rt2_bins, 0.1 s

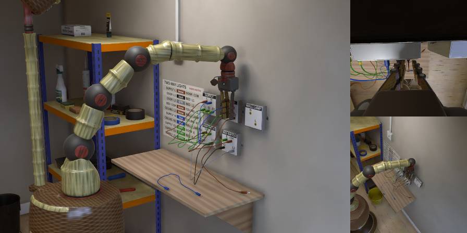R 600 -398 344, 5 -2 -100, -34 -94 1, 21. Base. Camera -1266 -1382 854, 80 55 -24, 57 -82 0

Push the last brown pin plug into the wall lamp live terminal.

0 116 132 138 128 128 120 214 128 128 128
